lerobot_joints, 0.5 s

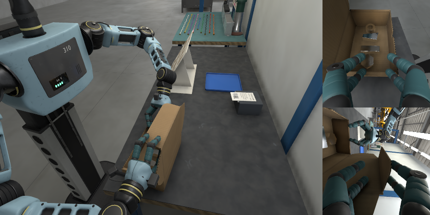R joints 24 36 -26 83 131 -74 -94, 482 -101 1004, -1 100 1, -12 -1 99, 46, tips 19 -29 131, 19 33 132, -19 29 131, -19 -25 131. L joints 63 61 -88 112 108 -42 32, 408 89 895, 2 -71 -70, -100 -1 -1, 42, tips 19 29 131, 19 -29 131, -19 -29 131, -19 28 130. Torso joints 722. Base. Camera 653 -423 1435, -31 72 -62, 94 35 -6
{"right_j1.pos": 23.8, "right_j2.pos": 35.8, "right_j3.pos": -25.6, "right_j4.pos": 83.0, "right_j5.pos": 130.8, "right_j6.pos": -74.2, "right_j7.pos": -94.2, "right_grip.pos": 41, "right_thumb_x.pos": 18.7, "right_thumb_y.pos": -29.4, "right_thumb_z.pos": 130.8, "right_index_x.pos": 18.6, "right_index_y.pos": 32.6, "right_index_z.pos": 131.7, "right_middle_x.pos": -18.6, "right_middle_y.pos": 29.3, "right_middle_z.pos": 131.2, "right_ring_x.pos": -18.6, "right_ring_y.pos": -25.0, "right_ring_z.pos": 130.6, "left_j1.pos": 62.7, "left_j2.pos": 61.3, "left_j3.pos": -88.1, "left_j4.pos": 111.7, "left_j5.pos": 107.5, "left_j6.pos": -42.2, "left_j7.pos": 32.3, "left_grip.pos": 38, "left_thumb_x.pos": 18.6, "left_thumb_y.pos": 29.2, "left_thumb_z.pos": 131.4, "left_index_x.pos": 18.6, "left_index_y.pos": -29.1, "left_index_z.pos": 131.0, "left_middle_x.pos": -18.6, "left_middle_y.pos": -29.4, "left_middle_z.pos": 130.9, "left_ring_x.pos": -18.6, "left_ring_y.pos": 28.4, "left_ring_z.pos": 130.5, "t1.pos": 722.4, "forward.pos": 0.0, "left.pos": 0.0, "turn_left.pos": 0.0}

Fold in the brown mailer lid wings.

{"right_j1.pos": 27.8, "right_j2.pos": 40.3, "right_j3.pos": -27.4, "right_j4.pos": 82.4, "right_j5.pos": 135.5, "right_j6.pos": -75.5, "right_j7.pos": -72.9, "right_grip.pos": 32, "right_thumb_x.pos": 18.7, "right_thumb_y.pos": -28.5, "right_thumb_z.pos": 130.9, "right_index_x.pos": 18.6, "right_index_y.pos": 22.3, "right_index_z.pos": 129.7, "right_middle_x.pos": -18.6, "right_middle_y.pos": 28.7, "right_middle_z.pos": 131.4, "right_ring_x.pos": -18.6, "right_ring_y.pos": -29.8, "right_ring_z.pos": 131.4, "left_j1.pos": 58.8, "left_j2.pos": 67.2, "left_j3.pos": -80.4, "left_j4.pos": 108.0, "left_j5.pos": 126.7, "left_j6.pos": -47.2, "left_j7.pos": 14.3, "left_grip.pos": 18, "left_thumb_x.pos": 18.6, "left_thumb_y.pos": 20.0, "left_thumb_z.pos": 129.4, "left_index_x.pos": 18.6, "left_index_y.pos": -17.3, "left_index_z.pos": 128.0, "left_middle_x.pos": -18.6, "left_middle_y.pos": -17.2, "left_middle_z.pos": 128.1, "left_ring_x.pos": -18.6, "left_ring_y.pos": 16.9, "left_ring_z.pos": 128.3, "t1.pos": 722.0, "forward.pos": 0.1, "left.pos": 0.1, "turn_left.pos": 0.0}
